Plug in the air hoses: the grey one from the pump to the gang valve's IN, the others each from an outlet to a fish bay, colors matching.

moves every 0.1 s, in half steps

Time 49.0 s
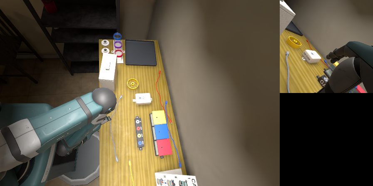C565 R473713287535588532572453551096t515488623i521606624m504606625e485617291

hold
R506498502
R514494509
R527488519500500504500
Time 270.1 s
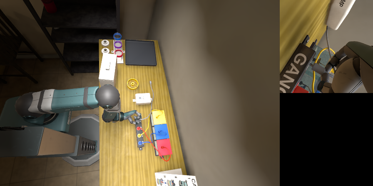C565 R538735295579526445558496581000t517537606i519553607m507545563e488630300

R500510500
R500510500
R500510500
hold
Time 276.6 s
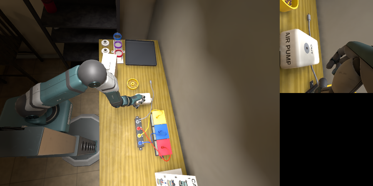C565 R540731328552582475569477568015t517526607i517568608m506543574e476607313

R526500549530514516500
R525500546530514516500
R524500548530516516500
R525500546529516518500
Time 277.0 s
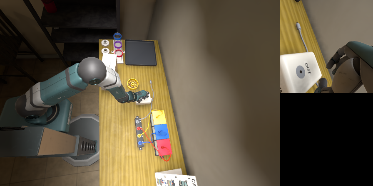C565 R545732338538592489580473554015t517526607i517568608m506543574e475607316

R527500547527516517500
R526500549527516517500
R526500549527518517500
R525500546527518517500
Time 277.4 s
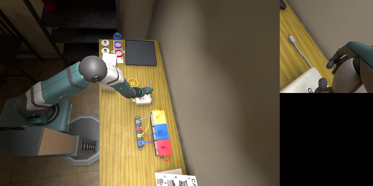C565 R551732349525597504589475537015t517526607i517568608m506543574e475609319

R525500546525520516500
R527500547524520518500
R527500547524520518500
R525502546524520518500
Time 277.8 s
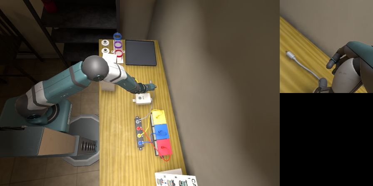C565 R556732359514597519597483519015t517526607i517568608m506543574e476612323

R525502546524522518500
R525508546523522517500
R525516546523522517500
R522530539519520515500
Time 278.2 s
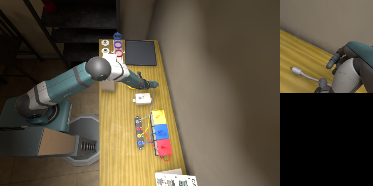C565 R561735370505594533600494501015t517526607i517568608m506543574e478618326

R517542532514516512500
R512540520510510508500
R508528511505506503500
R503512504
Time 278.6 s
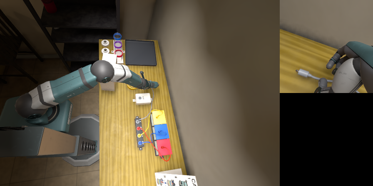C565 R563742374502592539600500494015t517526607i517568608m506543574e481627329

R499504502
R500500500500500500500
hold
hold
R502504505498498499500
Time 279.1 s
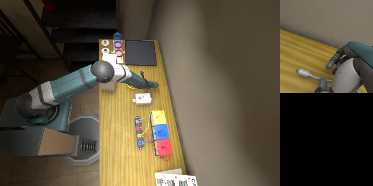C565 R563742374502592539600500494015t517526607i517568608m506543574e481628329

R503508511496494500500t500504499i500496499m500500499
R505516519493490501500t500501500i500499500m500501500
R507524524491488500500t501505498i501496498m500500499
R509524525491486500500t500499500i500499500m500500501
